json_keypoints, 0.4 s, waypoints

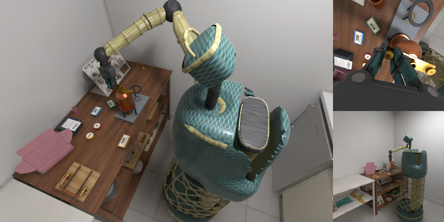R 712 -200 287, -1 0 -100, -100 -10 0, 21. Base. Camera 52 490 1091, 23 -58 -78, -94 -35 -1
{"arm": {"points": [712.1, -200.2, 407.5, 731.8, -197.7, 287.4, 691.2, -201.7, 287.6]}, "base": [0.0, 0.0, 0.000]}

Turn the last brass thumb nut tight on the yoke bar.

{"arm": {"points": [712.8, -199.5, 408.1, 719.1, -206.7, 288.1, 704.6, -192.9, 288.2]}, "base": [-0.3, 0.0, 0.001]}
